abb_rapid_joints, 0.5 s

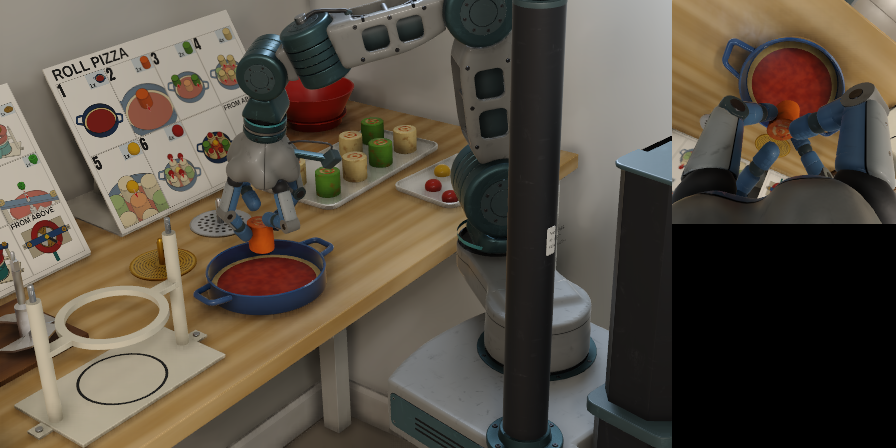R joints 28 -84 -1 113 21 60 -48, 457 152 103, 21 -2 -98, 10 99 0, 30, tips 0 -24 157, 21 0 125, 0 25 157, -21 0 125. Torso joints 518. Camera -734 979 812, 70 -57 -44, -65 -76 -5
MoveAbsJ [28.3,-83.5,-0.9,113.2,21.4,60.1,-48.1], vmax, fine, tool0;
g_MoveTo 30.0;
Set_thumb [0.0,-24.3,156.7];
Set_index [20.8,0.0,124.6];
Set_middle [0.0,24.7,157.3];
Set_ring [-20.8,0.0,124.6];
Set_torso [517.6];

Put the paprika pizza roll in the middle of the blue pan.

MoveAbsJ [35.0,-89.4,5.1,116.4,16.4,51.0,-44.2], vmax, fine, tool0;
g_MoveTo 15.4;
Set_thumb [0.0,-17.6,154.6];
Set_index [20.9,0.0,124.5];
Set_middle [0.0,12.3,151.9];
Set_ring [-20.9,0.0,124.5];
